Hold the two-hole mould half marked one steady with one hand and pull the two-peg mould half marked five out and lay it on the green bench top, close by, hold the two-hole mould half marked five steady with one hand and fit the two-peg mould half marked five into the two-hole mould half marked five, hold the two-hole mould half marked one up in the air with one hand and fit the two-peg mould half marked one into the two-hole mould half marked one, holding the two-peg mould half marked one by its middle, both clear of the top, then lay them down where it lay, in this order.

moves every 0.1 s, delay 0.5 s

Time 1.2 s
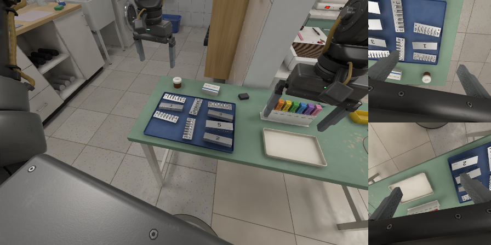C551 R565574308500600500407500538110e603484259 L475573375500600500407500538110e428496334

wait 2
L501500500500502500500
L502501500500505500500
L504503500500508499500
L505504500500512499500
L507505500501515499500
L509505499501518499500e502505504
L511506499501522499500e502506505
L512507499501525498500e502507505
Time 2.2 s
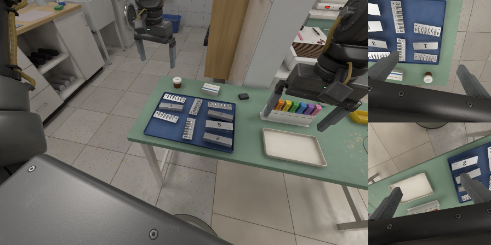C551 R565574308500600500407500538110e603484259 L476574376500600500409500542110e429496334

L513508499501527498500e502506505
L514508499501530498500e503507505
L516509498502533497500e504506505
L518510497502535497500e503508505
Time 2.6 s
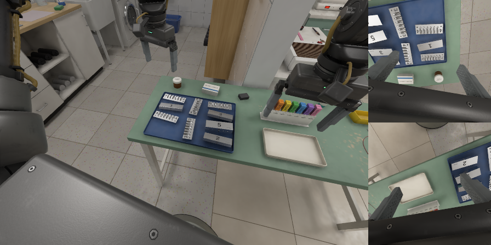C551 R565574308500600500407500538110e603484259 L479576375502600501421501561110e429497335

L519510497503538497500e503509506
L520510497504540497500e504510507
L521511496504541496500e503510507
L522511495505542496500e504510507
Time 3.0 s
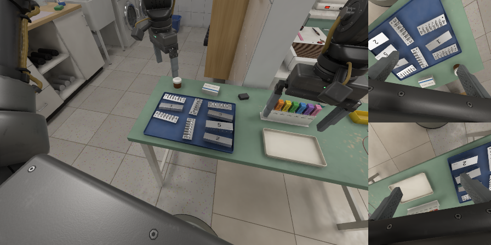C551 R565574308500600500407500538110e603484259 L484579375505600501451502587110e431500337

L523511494505544495500e504510506
L523511494506545495500e504511506
L524510493507545495500e504512507
L524510492508546494500e504512507
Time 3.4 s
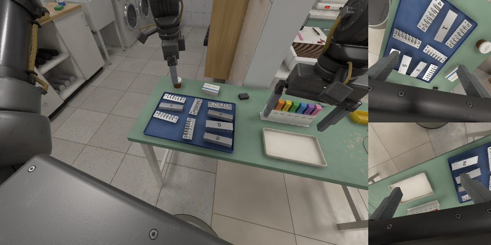C551 R565574308500600500407500538110e603484259 L492583374509600501503498600110e432503339

L524509492509546494500e503513507
L524509491510546494500e503513506
L524508491510545493500e504512506
L524508490511544493500e503512506
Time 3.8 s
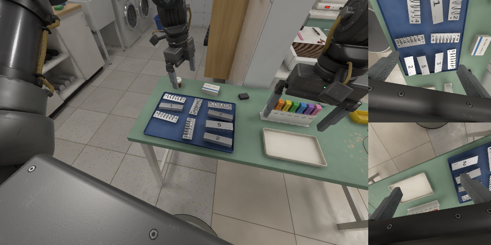C551 R565574308500600500407500538110e603484259 L501588372517599500560490579110e434507342

L523506490512543493500e503512506
L523506490512542493500e503513506
L522505490512541492500e503513505
L521504490513538492500e502513505
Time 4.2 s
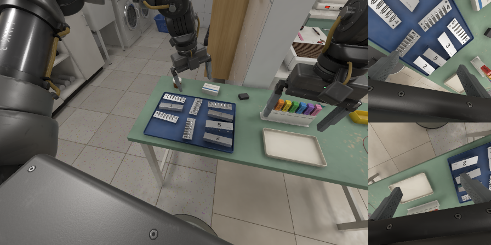C551 R565573308500600500407500538110e603484259 L511591368525597500594476526110e436512344

L520503489513536492500e502511504
L520502490513535492500e503511504
L518502490513533492500e502511504
L517502491513530493500e502511504
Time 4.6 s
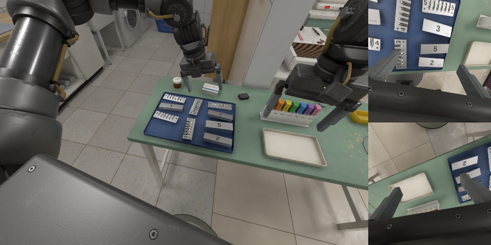C551 R565574308500600500407500538110e603484259 L520595364533594497588468464110e438517347

L515501491513528493500e502509503
L514501491512526493500e502509503
L513500492511523493500e501507502
L512500493510520494500e503507502
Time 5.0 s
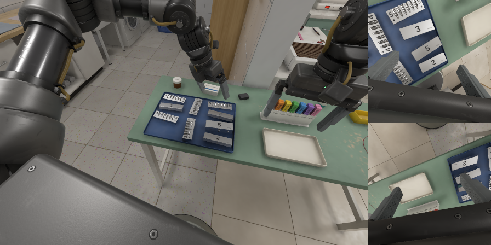C551 R565573308500600500407500538110e603484259 L529595360541591495555471421110e439521349

L510500494509517495500e502508502
L509499495508515496500e501507502
L507500496506513496500
L505500497505510497500
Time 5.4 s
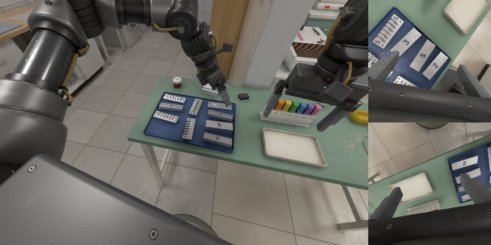C551 R565574308500600500407500538110e603484259 L535596356548587494518483403110e440525350

L503500498504507498500
L502499498
L501499499501502499500
hold
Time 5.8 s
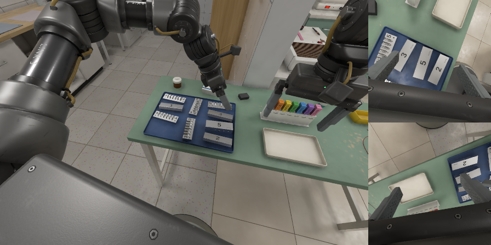C551 R565573308500600500407500538110e603484259 L539596354552585492493495400110e441528351

hold
R500502502498502503460 L499510499500500500460
R501505505496505506460 L498521499500500500460
R502509509494507510460 L497534500500500500460
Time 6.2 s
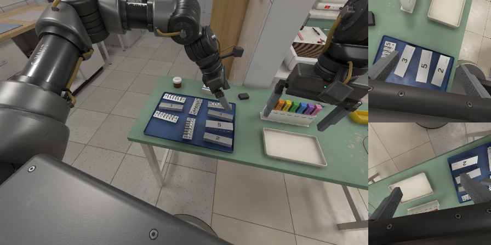C551 R565573308500600500407500538110e603484259 L540596353553584492485500401110e441528351

R502511512493508512469 L497539502500499500460
R502512513492509514500 L497542501499499500463
R501512513492510514500 L496541500
R501512513492511515500 L496536500500500500500
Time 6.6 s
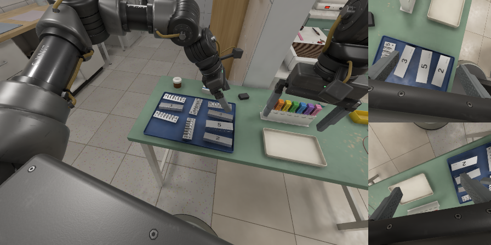C551 R565574309498600498408498539106e603484260 L540598353554584491484500401110e441529351

R501512513492511515500 L497527500
R502511514492511515500 L499515500
R502511514492510515500 L500506500
R501511514492510515500
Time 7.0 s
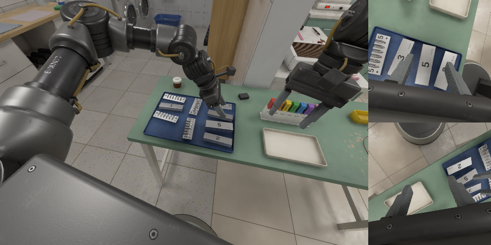C551 R566578313480597490415488551068e610492263 L539614353554584491485499401053e441539353

R501511514491510515500
R502510515491511515500
R502510515491511515500
R502510515492510514500
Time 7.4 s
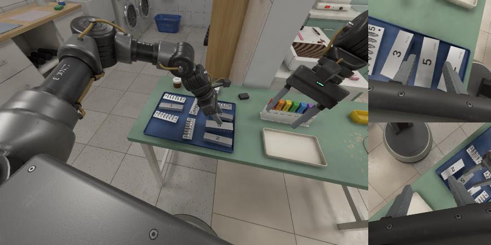C551 R566583319458589483427478565068e617504268 L538623353554584491484500401052e441547354

R502510515492510515500
R502510515492511515500
R502510516492511515500e510534501
R503510516492511515500
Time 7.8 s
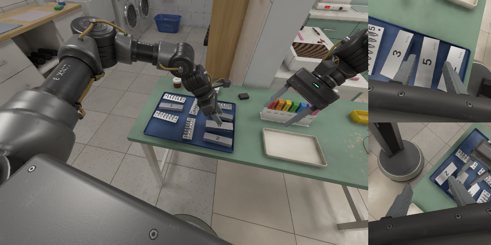C551 R567587325438576480443473578068e623517271 L538624353554584491484500401052e441547354

R504510516491511515500
R503510516491511515500
R503509517492510515500
R503509517492510515500
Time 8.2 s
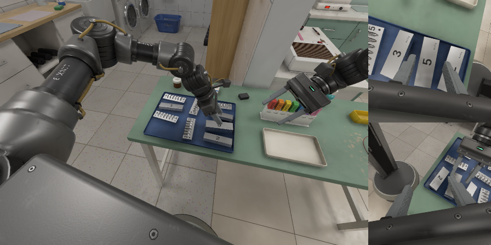C551 R568591331421559483460473588068e627531274 L538623354554584491484500401052e441547354

R504509517492511515500
R504509517491511515500
R505509517491511515500
R504509516492510514500
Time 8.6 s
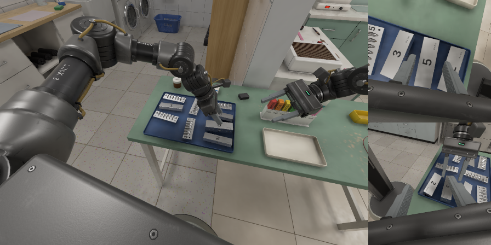C551 R569595338409540489479478595068e630545274 L538623354554584491485500401052e441547354

R504509515493509513500
R503507513494508511500
R503505510495507509500
R502502506
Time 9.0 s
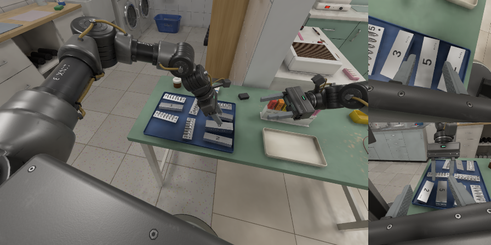C551 R571599345402519499497488599068e630561274 L538623354554584491484500401052e441547354

hold
hold
hold
hold
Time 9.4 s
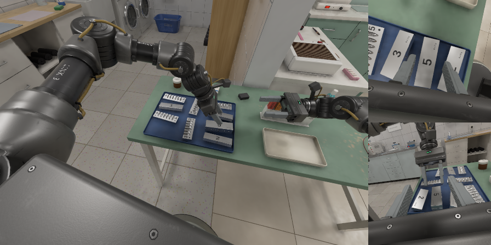C551 R572602350401504509509497600068e628574274 L538623353554584491484500401052e441547354

L503509499
L505519499
L506525499
L505523500
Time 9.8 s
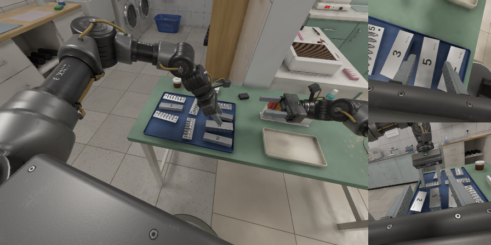C551 R573602352401500512512500599068e627577274 L538623354554584491484500401052e441547354

L503519499
L501514499
L500507500
L500504500
hold
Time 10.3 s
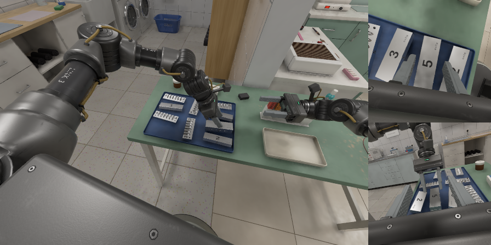C551 R573602352401500513513500599068e627577274 L539629353554584491484500401052e443551354

hold
L500499500500500500460
L499500500500500500460
L499500500500500500460
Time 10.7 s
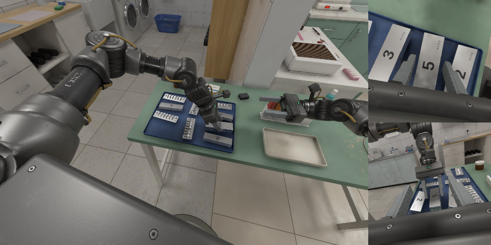C551 R573602352401500513512500599068e627577274 L540636353554584491484500401052e445555354

L500500500500500500460
L500499500
L500495500
L500489500
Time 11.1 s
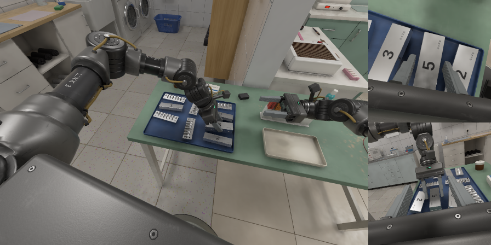C551 R573602352401500512512500599068e627577274 L540636353554584491484500401051e445555354

L500481500
L500476500
L500474500
L500476499
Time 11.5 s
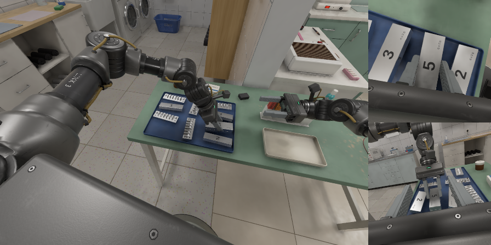C551 R573602352401500512512500599068e627577274 L540636353554584491484500401039e444555354

L500485500
hold
L500498500
hold
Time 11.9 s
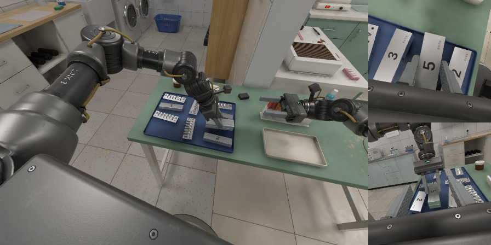C551 R573602352401500512512500599068e627577274 L540630353554584491484500401039e444552354

hold
hold
L500488499
L500477500e497483499
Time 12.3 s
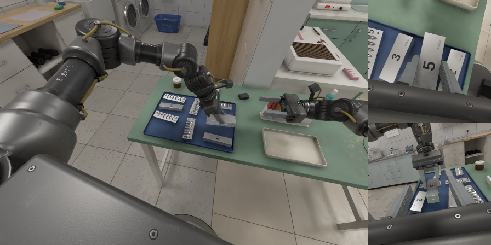C551 R573603352401500512512500599068e627577274 L540624353554584491484500401039e443548354

L500463501e496475498
L499457502e498470496
L500451505
L502449507500499500500
R500500500 L508447505
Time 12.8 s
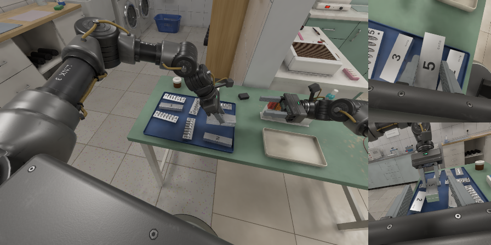C551 R573603352401500512512500599068e627577273 L540621353554584491485500401039e443547354

L513447501
L520450497
L526455495
L536471492500499499500
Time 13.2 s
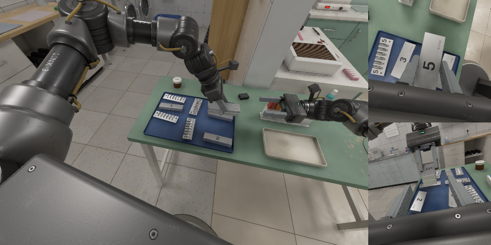C551 R573603352401500512512500599068e627577274 L540604355554584491485500401039e442536352

L545489491
L549508493500499500500
L549517496501498500500
L541523497
